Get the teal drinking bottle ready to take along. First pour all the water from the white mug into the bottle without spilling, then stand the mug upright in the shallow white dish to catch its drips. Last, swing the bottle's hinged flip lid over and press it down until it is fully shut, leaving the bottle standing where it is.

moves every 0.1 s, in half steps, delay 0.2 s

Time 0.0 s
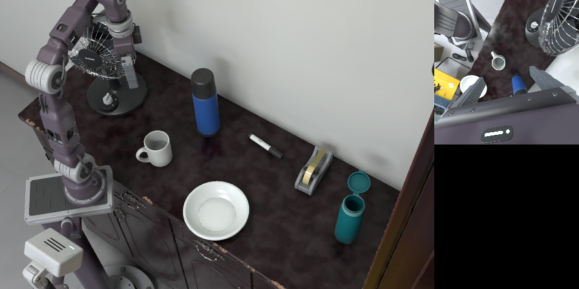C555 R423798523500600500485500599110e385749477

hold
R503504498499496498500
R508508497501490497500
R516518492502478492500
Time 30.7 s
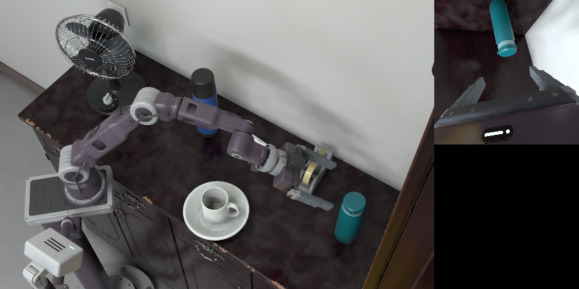C555 R553819437585550485517500598110e441775472

hold
hold
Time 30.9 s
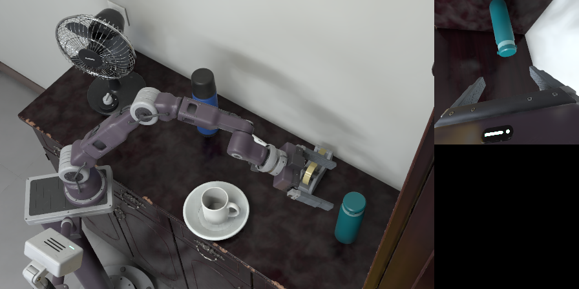C555 R553819437585550485517500598110e441775472

hold
hold
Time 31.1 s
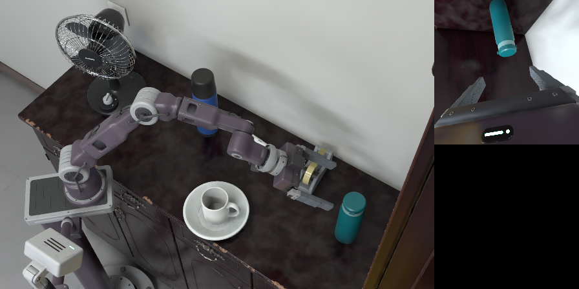C555 R553819437585550485517500598110e441775472

hold
hold
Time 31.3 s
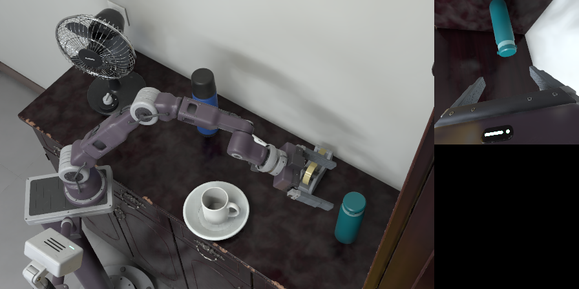C555 R553819437585550485517500598110e441775472

hold
hold
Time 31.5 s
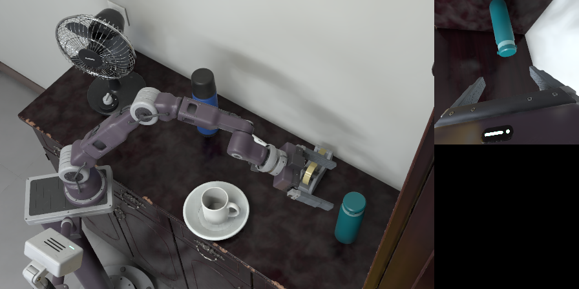C555 R553819437585550485517500598110e441775472

hold
hold
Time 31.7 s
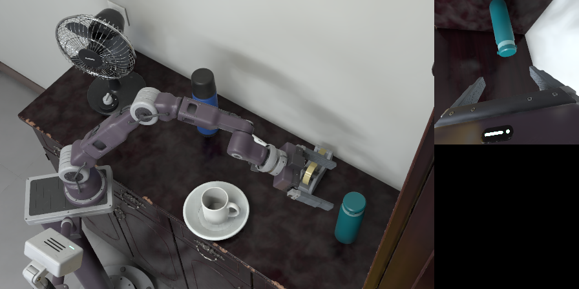C555 R553819437585550485517500598110e441775472

done
